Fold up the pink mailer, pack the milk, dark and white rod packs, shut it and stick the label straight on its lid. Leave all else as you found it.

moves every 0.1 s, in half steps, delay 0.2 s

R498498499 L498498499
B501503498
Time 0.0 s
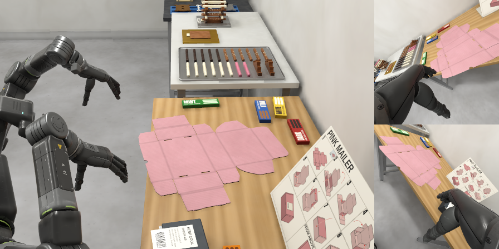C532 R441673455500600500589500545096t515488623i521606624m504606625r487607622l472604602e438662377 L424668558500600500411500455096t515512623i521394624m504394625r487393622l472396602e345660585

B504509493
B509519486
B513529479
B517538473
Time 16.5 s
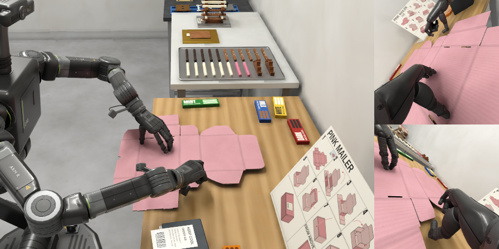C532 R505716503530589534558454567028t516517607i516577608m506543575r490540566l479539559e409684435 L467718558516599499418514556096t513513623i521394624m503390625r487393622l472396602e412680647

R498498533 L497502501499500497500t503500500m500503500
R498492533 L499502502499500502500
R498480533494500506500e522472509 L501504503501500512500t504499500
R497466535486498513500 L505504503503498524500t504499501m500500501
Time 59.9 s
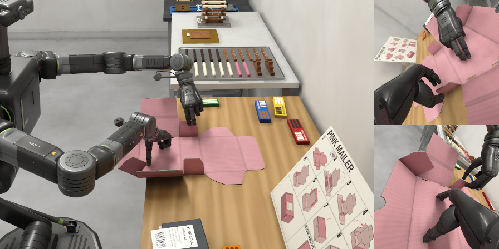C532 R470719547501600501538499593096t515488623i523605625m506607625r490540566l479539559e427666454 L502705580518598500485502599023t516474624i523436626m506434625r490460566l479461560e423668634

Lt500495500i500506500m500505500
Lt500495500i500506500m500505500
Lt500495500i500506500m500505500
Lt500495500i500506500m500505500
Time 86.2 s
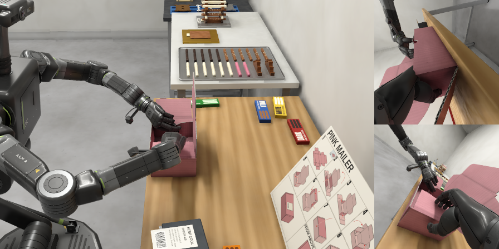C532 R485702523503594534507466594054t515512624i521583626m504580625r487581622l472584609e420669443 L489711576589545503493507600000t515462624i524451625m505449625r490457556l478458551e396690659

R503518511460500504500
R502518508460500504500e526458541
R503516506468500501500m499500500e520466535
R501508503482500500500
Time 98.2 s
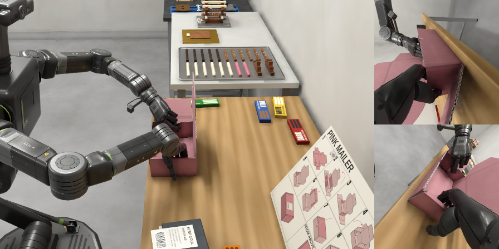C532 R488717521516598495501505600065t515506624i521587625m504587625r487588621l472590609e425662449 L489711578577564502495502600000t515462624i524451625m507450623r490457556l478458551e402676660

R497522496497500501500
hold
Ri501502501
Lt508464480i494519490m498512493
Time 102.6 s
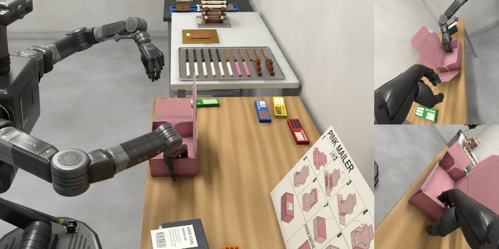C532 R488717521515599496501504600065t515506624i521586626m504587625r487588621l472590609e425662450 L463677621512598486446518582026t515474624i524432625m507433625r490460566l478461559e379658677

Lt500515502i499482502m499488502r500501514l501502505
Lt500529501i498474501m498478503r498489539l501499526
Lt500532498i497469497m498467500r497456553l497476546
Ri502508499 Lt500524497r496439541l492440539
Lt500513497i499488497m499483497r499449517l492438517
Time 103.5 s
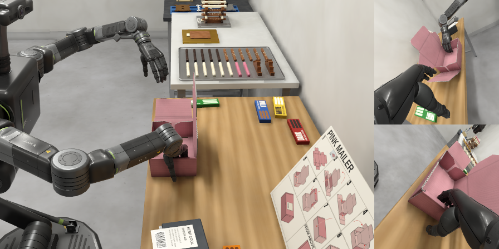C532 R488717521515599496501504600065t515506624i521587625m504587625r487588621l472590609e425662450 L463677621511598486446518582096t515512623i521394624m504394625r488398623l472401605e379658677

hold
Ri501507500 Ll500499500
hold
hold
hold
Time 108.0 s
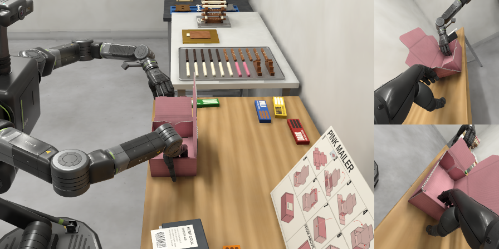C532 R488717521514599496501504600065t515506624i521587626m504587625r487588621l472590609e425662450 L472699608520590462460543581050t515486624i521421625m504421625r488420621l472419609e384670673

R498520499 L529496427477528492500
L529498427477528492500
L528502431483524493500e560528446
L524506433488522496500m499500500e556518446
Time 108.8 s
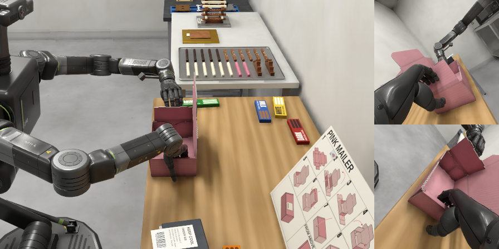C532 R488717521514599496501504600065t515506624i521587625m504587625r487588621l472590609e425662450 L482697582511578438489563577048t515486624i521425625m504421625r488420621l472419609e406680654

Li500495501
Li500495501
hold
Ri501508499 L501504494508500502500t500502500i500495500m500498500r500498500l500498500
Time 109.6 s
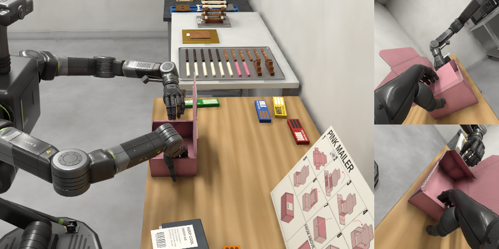C532 R488717521514599496501504600065t515506624i521587625m504587625r487588621l472590609e425662450 L483700577508586449490552585054t515487624i521416626m505420625r488418621l472417609e410677651

L507518479541498504500i500502500m499499501e530454477
L506518485541498504500i500503500m499499501e528452477
L505518491539498503500
L505520491538500504500
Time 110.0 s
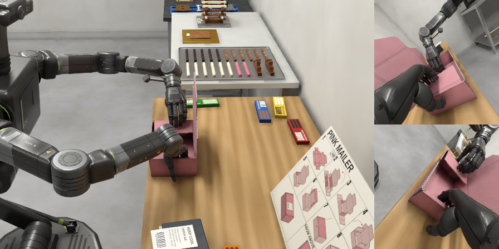C532 R488717521514599496501504600066t515506624i521588625m504587625r487588621l472590609e425662450 L485704573505595470488530595054t515488624i521417626m504419625r488418621l472417609e416669646

L506520494540500505500
Ri501507500 L506516494532500503500
L503508499519500503500
L499504502506500501500
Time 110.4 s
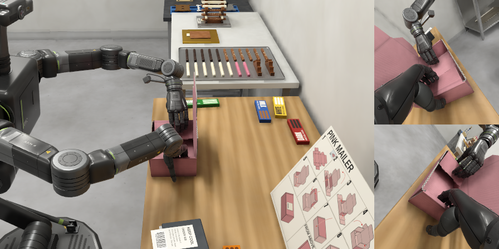C532 R488717521514599496501504600066t515506624i521588625m504587625r487588621l472590609e425662450 L486708572502600496488505599054t515488624i521419626m504418625r488418621l472417609e421662640

L499500502
Lm501501500
Ri500506500 L499500502
Ri500506499 L499502502t500497500i500503500m501500500r500503500l500502500
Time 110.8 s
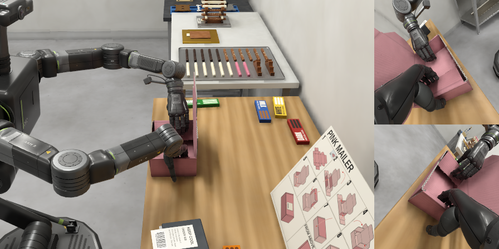C532 R488717521514599496500504600066t515506624i521588626m504587625r487588621l472590609e425662450 L486708572502600500488500599054t515488624i521419626m504418625r488418621l472417609e421662639

L505510503501502494500t500495500i500505500r500505500l500505500
L512518504501504489500t500495500i500505500
L512526507500504491500t500494500m500502500r500504500l500504500
L506528506500504496500t500494499
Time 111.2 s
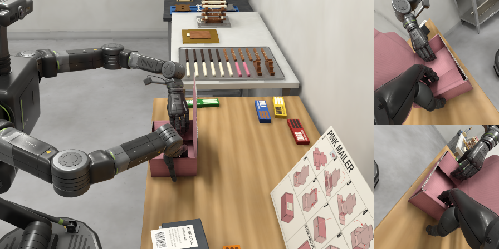C532 R488718521514599496500504600066t515506624i521588625m504587625r487588621l472590609e425662450 L487710573505600501489500599050t515485624i521422626m505418625r488422621l472421609e421663639

L502528505501504498500t500493499i499504499m500504499r500503500l500503500
Ri501506501 L499526506500506500500i500505499r500503500l500503500
L501524512500506500500t501494500m500503500r500503500
L500522518500506500500t501493500i500504500m500503500l500502500e498506504
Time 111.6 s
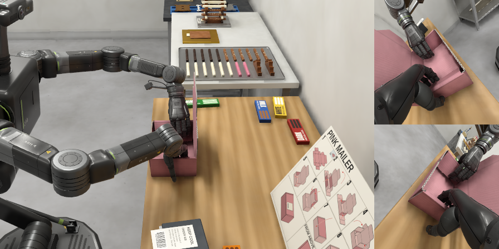C532 R488718521514599496500504600066t515506624i521587625m504587625r487588621l472590609e425662450 L488715574507600501492500600042t515480624i521425625m505422625r488426621l472424609e421666639

L500516521t500493499i500505500m500503500r500502500l500502500
L500510521t500492499i500506500m500504500r500503500l500503500
L500502513t500493498i500507499m500504499l500504500
Lt500493499i500509499m500504500r500501500
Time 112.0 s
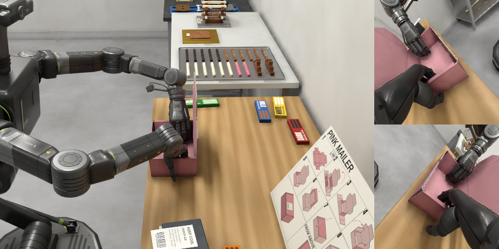C532 R488717521514599496501504600066t515506624i521588626m504587625r487588621l472590609e425662450 L488718577507600500495500600031t515472623i521427625m505425625r488427621l472427609e420667640

Ri501504500 Lt501493498i499510498m500505499r500502500l500503500
Ri501503500 Lt501492498
R499498502500500500500i501502500 L499498502500500500500t501490498i499511498m500505499l501502500
Lt501490497r500503499
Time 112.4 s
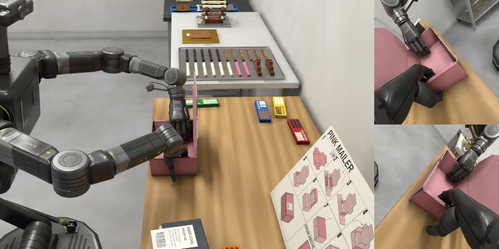C532 R488717521514599496501504600067t515506624i521590626m504587625r487588621l472590609e425662450 L488718577507600500495500600026t516469623i521429625m505428625r488428622l472431609e420667640

Ri501501500 Lt501488497i500511498
Ri500497500 Lt501485496i500511498m500505500l500501500
Ri499496500 Lt502484495i500512497m500505499l500501500
Ri499495500 Lt502482494i500513497l500502500
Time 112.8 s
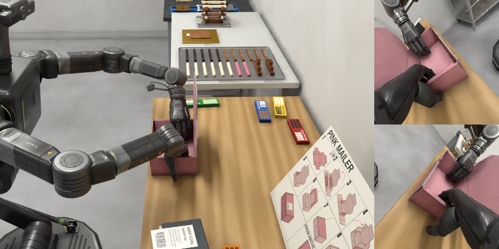C532 R488717521514599497500503600067t515506624i522591626m504587625r487588621l472590609e425662450 L488718578507600500494500600025t515470623i521430625m505429625r488430621l473432609e420666640

R496506498496500498500 Lt502481494i499514497m500506499
R495516497494500499500 L496498500501500503500t502480493m500506498
R496520495493500501500 Lt502479492i499515496
R496520495i501499500 L497496501t502477492i500516496m500507498r500502500l500501500
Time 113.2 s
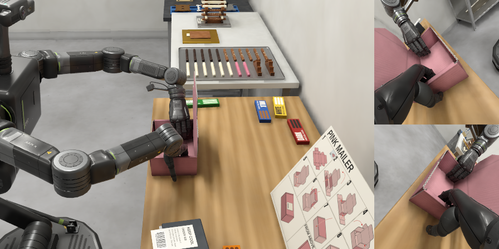C532 R488717521515599495501505600066t515507624i520588625m504587625r487588621l472590609e425662449 L488718578506600500494500600024t515469623i521431626m504430625r488430621l473434609e420666640

Lt502476491m500507498
L499494497t503476491i500516495m500507498r500502500l500501500
L497492496t503475490i499516495m500507498r500502500l500502500
R497520494i502499501 Lt503474489i499516495m500507498r500502500l500502500
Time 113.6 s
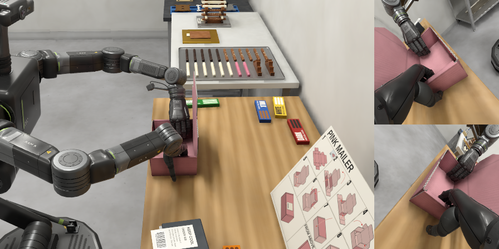C532 R488718521515599495501505600065t515506624i520587625m504587625r487588621l472590609e425662450 L488718578505600501494500600018t516466623i521434625m504433624r488432621l473435609e420666640

L498490495t503474488i499516495r500502500l500502500
L499490493t503474488m500505498r500502500l500502500
Ri502501501 Lt503474488i500514495m500505499r500503500l500502500
Ri502503501 Li500513496m500505499l500502500
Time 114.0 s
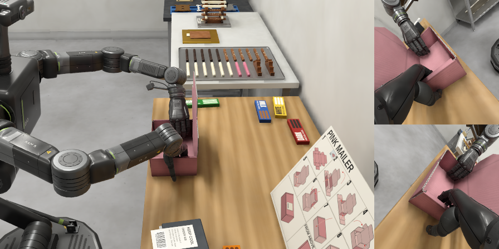C532 R488717521515599496501504600064t515507624i520584625m504587625r487588621l472590609e425662450 L487718579505600501494499600005t516460621i521441624m504439623r488435621l472437609e420666640

Lt503475488i499514495m500505499r500503499l500502500
Ri502504500 L498492490498500499500t503473486i499516494m500506498r500503499l500502500
R496522495i502505500 Lt503471486i499516494m500507498l500503500
Ri502505500
Ri502505500 L499492493500500496500t504471485r500501500
Ri502506500 L498496492500500482500l501503499
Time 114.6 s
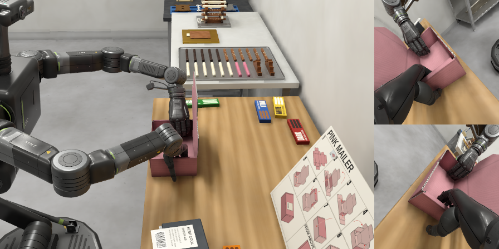C532 R488717521515599496501504600064t515507624i521585625m504587625r487588621l472590609e425662449 L487717579505600501494500600004t516460622i522442624m504441624r488439620l472440610e420666641

L495500493500500470500
L492502494500500462500
Ri502506501 L492504494499500459500
L494506494499500459500
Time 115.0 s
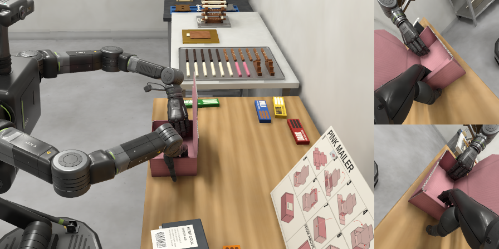C532 R488718521515599495501504600065t515507624i521586625m504587625r487588621l472590609e425662449 L487718579518598501494500600004t516460622i522442625m504441624r488440620l472441609e416667646

Ri502507501 L493510496498500461500e470506536
Ri502507500 L495514497500500462500
L496518498501500464500t504469484i498513495m501506497r500501500
L496522498503502470500
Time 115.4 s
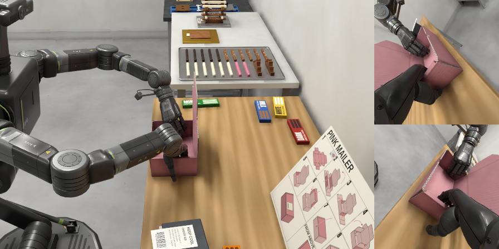C532 R488717521515599495501505600065t515507624i521586626m504587625r487588621l472590609e425662450 L487718579543590501494502600004t516461623i522443624m504441624r488440620l472441609e410668654

L497524496501502478500
Ri502507499 L499524497502502488500t504470484i500516493r500502500
hold
hold
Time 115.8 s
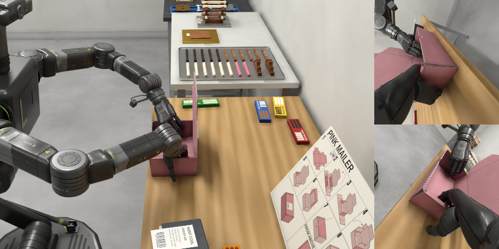C532 R488717520515599495501505600065t515507624i521586626m504587625r487588621l472590609e425662450 L487718579556583502494502600004t516461623i520443624m505442624r488440620l473441609e407669656

Ri503507500 Lr500502500
Lt503470485i498515494
Lt502476489i498511496m500503499
Ri503508500 L498526499t501480492i498509497m500502499l500501500
L498528499t501484493i499507497m500501499
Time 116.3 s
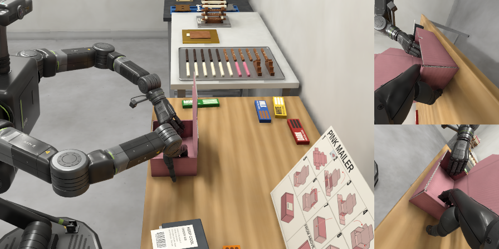C532 R488718520515599495501505600065t515507624i521587625m504587625r487588621l472590609e425662450 L487718578557582502494502600004t517462623i521444624m505442624r487441621l473442609e407669656

Lt501486495i500506498m499500500r500501500
Lt501487495i500505498
Lt501488496i500504499m500499500
Lt501489496i500503499
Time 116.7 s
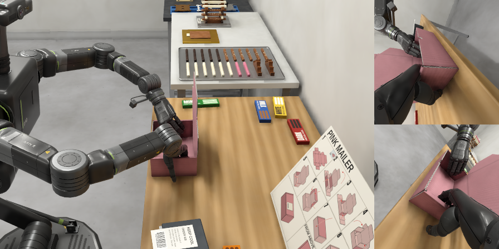C532 R488718520515599495501505600065t515507624i521587625m504587625r487588621l472590609e425662450 L487718578556583501494502600005t516463623i521444624m504442624r487442621l473442609e407669656

hold
Lt500490497
Ri504508501
L499528502i500502499
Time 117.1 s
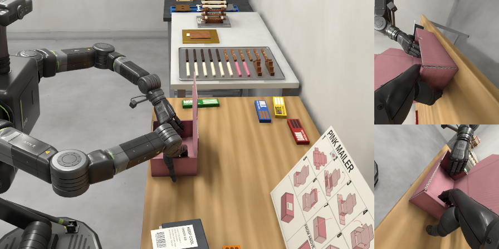C532 R488718520515599495501505600065t515507624i521587625m504587625r487588621l472590609e425662450 L487718578557582501494502600006t516464623i521444624m504441623r487442621l473442609e407669656

L499526502t500493498
L498520499t500498499i500501500
Ri503508499 L499514497501500494500t500501500i500499500m500499500r500499500l500499500
L500514496499500493500t500501500i500498500m500498500r500498500l500498500
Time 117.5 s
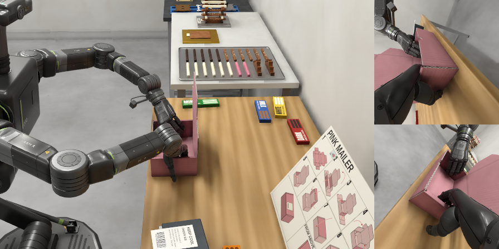C532 R488717520515599495501504600065t515507624i521587626m504587625r487588621l472590609e425662450 L487718578557582501495502600008t516465624i521445624m504441623r487442621l473442609e407669656

L500514496495500493500t500501499i500497500m500497500r500497500l500497500
L499512497491502491500t500501499i500496500m500497500r500497500l500497500
L500512496490502490500t500506500i500491501m500493501r500491500l500492500
L500512496487500491500t500512500i500485501m500487501r500486501l499485500
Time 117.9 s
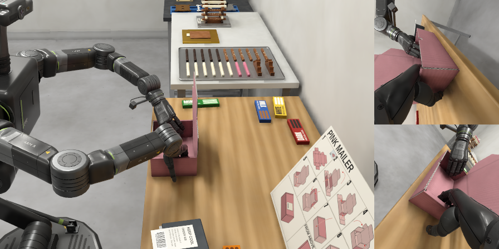C532 R488717520515599495501504600065t515507624i521587626m504587625r487588621l472590609e425662450 L487718577558581499494506600015t515470624i521442624m504438623r487440621l473440609e407670657

L501514494487500491500t499519500i500481502m500484502r500482501l500485501
Ri502508499 L501514494485500490500t500519500i500484501m500485501r500485500l500484500
L501514494483500489500t500509500r500491500l500489500
L502512496485498490500i500495500l500493499
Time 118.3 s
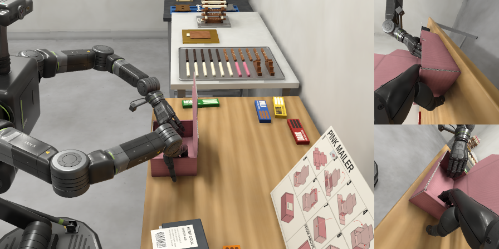C532 R488717520515599495501504600065t515507624i521587625m504587625r487588621l472590609e425662450 L488717575561578490495517598055t515490624i521421625m504420625r487420622l473420610e405673658

L502512496485498490500t500498500
L503512495485498490500
L501512494485498490500
L501510494485498490500
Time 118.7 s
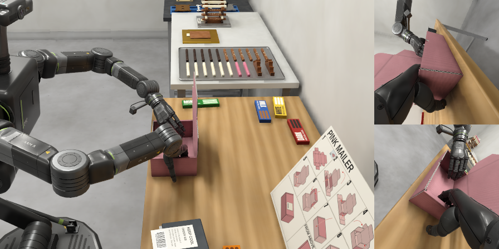C532 R488717520515599495501505600065t515507624i521587625m504587625r487588621l472590609e425662450 L488717574564575483495526596057t515489624i521418625m504418625r487418622l473415609e403676658

L501512494487498491500
L502518496
L501526498
L499532497t500497501e499514497
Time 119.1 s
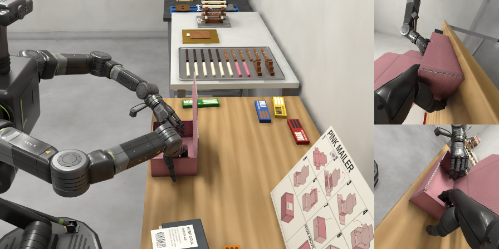C532 R488717520515599495501505600065t515507624i521587625m504587625r487588621l472590609e425662450 L489716573566571477495535594058t515491624i521418625m504417625r487418622l473415609e401680659

L499536497e497516496
Le497516496
Lt502497500
Ri503508500
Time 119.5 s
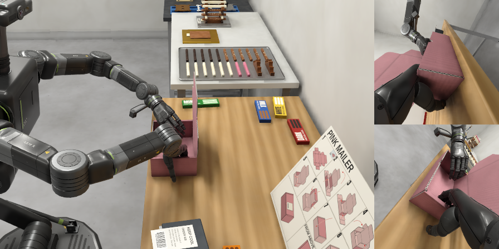C532 R488717520515599495502505600066t515507624i520588625m504587625r487588621l472590609e425662450 L489716573566572478494534594057t513489625i521418625m504417625r487418622l473415609e402679659

hold
Lt503499501i500499500m500499500r500498500l500498500
Ri504508500 L499522497t503506501i500493500m500493500r500492500l500493499
L500504500500500496500t504508501i500492500m500492500r500492500l500493499
R499502502 L498486504504502500500t504510500
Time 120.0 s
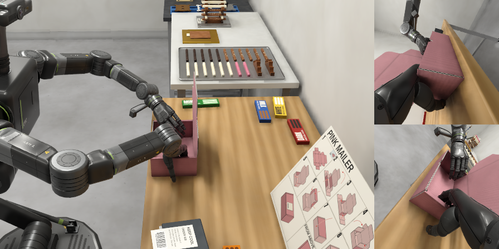C532 R488717520515599495502505600066t515507624i521588625m504587625r487588621l472590609e425662450 L489716573565572478494533594061t513490625i521414626m504414625r487413622l472411609e402678659

R499478502 L499470506508502506500t504510499
R500452504i503506500 L497456510514502516500
R500428504i499498500e504460505 L494450508519504524500t499500500
R494418499502502496500i497493500e497458494 L489450508521506529500t498498500
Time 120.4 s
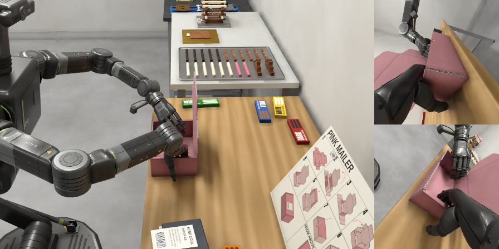C532 R489714521514599493501506600069t515507624i524595625m504587625r487588621l472590609e426660450 L489713574561577482493528596075t517499624i521410626m504410625r487410622l472408608e403674659

R489414494506508494500i497493500e490460481 L490454506522506532500t498497500
R481406492512516490500e477464463 L490442506518500534500
R472400492515522490500e467464451 L486430504515492535500
R464418479514528494500e457470441 L482416504511486535500
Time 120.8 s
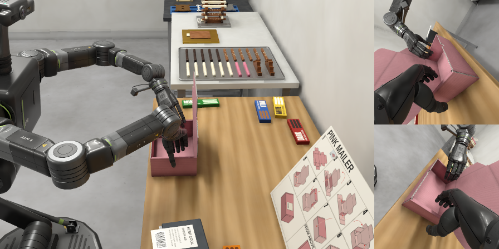C532 R486695520518598497508502600066t515507624i521588625m504587625r487588621l472590609e423652446 L486702576540591493491512599072t515497624i521410626m504410625r487409622l472408608e409663656

R455448460512534502500e452480441 L479416505509482534500e520436479
R450472449510538510500e447488438 L483432518504476527500
R449478443511538513500e443490440 L490460540498468517500
R448480445510538515500 L492484557493462510500
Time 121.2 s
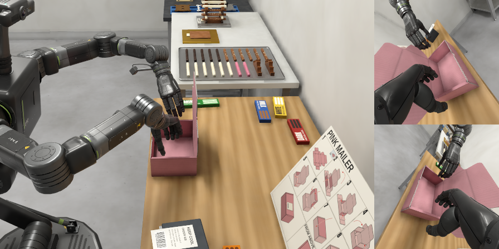C532 R479685514518598501527495596066t515507624i521588625m504587625r487588621l472590609e414647434 L483688578522597500479504598072t515497624i521410626m504409625r487409622l472408608e412651653

R448478445510538515500 L493488564491458504500
R447478447509538514500 L492488562493460505500
R448478445510538512500 L493486560493460505500
R461484459507528508500 L495488561493460505500
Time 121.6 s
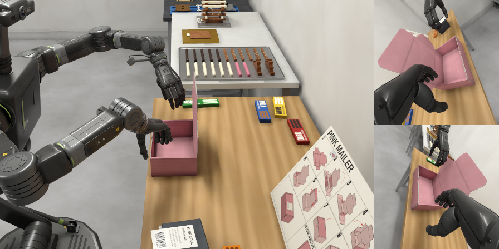C532 R469681503509599504551492586066t515506624i521588625m504587625r487588621l472590609e402646423 L481685589517598501454507588072t515497624i521410626m504410625r487409622l472408608e405650660

R480492478504514505500 L494488562493460505500
L494488562493460505500e463490528
R499500502499500502500 L495488561493460505500e465488524
L493486560493460505500e465490522
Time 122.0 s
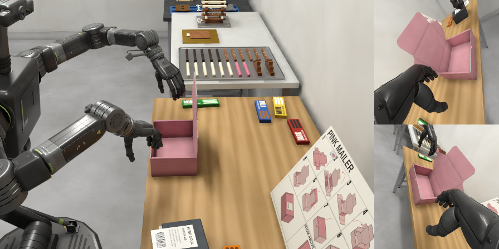C532 R464679498506600507562491578066t515506624i521588625m504587625r487588621l472590609e395646419 L480683601513599500432509572072t515497624i521410626m504409625r487409622l472408608e397649666

L493486560493462505500e466492521
L492486562493462505500e470496518
L493486560493460505500
R500498500 L494490545495470504500
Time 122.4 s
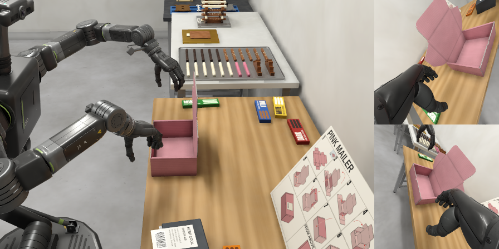C532 R464680498506600506562492578066t515506624i521588625m504587625r487588621l472590609e396646419 L479680614510599498413510549072t515497624i521410626m504410625r487409622l472408608e390647671

hold
L498498504499498502500
L498498499500500500500
hold
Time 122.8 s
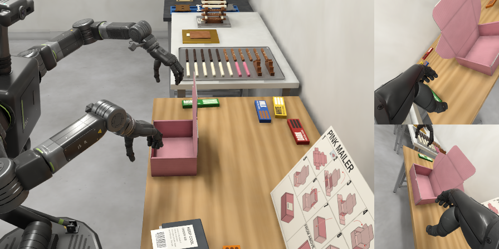C532 R464679498506600506562492578066t515506624i521588625m504587625r487588621l472590609e396646419 L478680618508600496409509539072t515497624i521410626m504409625r487409622l472408608e388647672

hold
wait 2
R496498498
R496498495 L496498498
hold
